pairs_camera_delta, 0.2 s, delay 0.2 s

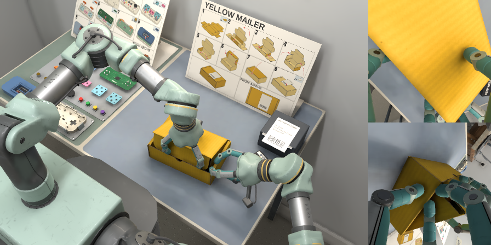R 97 133 1112, -75 4 66, -48 -71 -51, 20, tips 0 -18 146, 15 9 146, -16 9 146. L 13 80 1127, 8 53 85, 48 -76 43, 104, tips 0 61 146, 52 -31 147, -51 -30 147. Base. Camera 1015, 0 -63 -78

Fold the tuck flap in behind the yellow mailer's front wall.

R: position x=+5 y=-2 z=-7 rotation rx=-0.8 ry=+0.4 rz=-0.6 grip=+2 thumb thumb_x=+0 thumb_y=+0 thumb_z=-1 index index_x=+3 index_y=-18 index_z=-4 middle middle_x=-3 middle_y=-8 middle_z=+0 | L: position x=-2 y=+7 z=+0 rotation rx=-2.7 ry=-1.3 rz=+1.1 grip=-2 thumb thumb_x=+0 thumb_y=-1 thumb_z=+0 index index_x=+0 index_y=+3 index_z=+0 middle middle_x=-1 middle_y=+2 middle_z=-1 | base forward=+0 left=+0 turn_left=+0.0
